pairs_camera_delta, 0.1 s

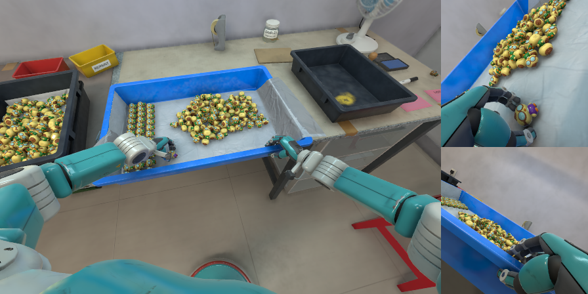R 138 6 516, -55 18 81, -19 -98 8, 13, tips 10 18 82, 14 42 83, 2 41 83, -8 40 80, -19 40 72. L -159 21 582, 21 57 80, -13 82 -55, 32, tips 9 -10 82, 16 -53 82, 4 -50 83, -6 -27 38, -15 -28 35. Head 15 54. Camera 1267, 0 -58 -81

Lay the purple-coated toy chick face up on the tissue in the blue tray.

R: position x=+0 y=+0 z=-1 rotation rx=-0.1 ry=+0.0 rz=+0.1 grip=-12 thumb thumb_x=+2 thumb_y=+13 thumb_z=-4 index index_x=+0 index_y=-8 index_z=-2 middle middle_x=+1 middle_y=-3 middle_z=-1 ring ring_x=+0 ring_y=-2 ring_z=-1 little little_x=+0 little_y=-2 little_z=-1 | L: position x=+0 y=+0 z=+0 grip=+3 thumb thumb_x=+0 thumb_y=+2 thumb_z=+0 index index_x=+0 index_y=+0 index_z=+0 middle middle_x=+0 middle_y=-3 middle_z=+0 ring ring_x=+0 ring_y=+0 ring_z=+2 little little_x=+1 little_y=+1 little_z=+3
